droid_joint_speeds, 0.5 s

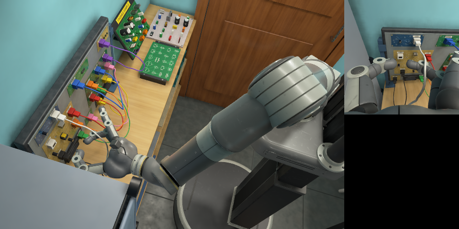R joints -65 51 -17 115 81 -72 104, 629 339 1176, 98 -5 -18, -5 -100 0, 21, tips 0 -23 158, 30 122 159, 0 21 160, -30 124 157. Torso joints 985. Base. Camera 340 651 1946, 8 -56 -83, -94 -31 11

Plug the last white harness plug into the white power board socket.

[0.01, -0.04, -0.01, 0.06, 0.12, 0.02, -0.03, 0.86, 0.000, 0.000, 0.000, 0.000, 0.000, 0.000, 0.000, 0.003, 0.002, 0.000, 0.000, 0.000, 0.000, 0.000, 0.000, 0.000]
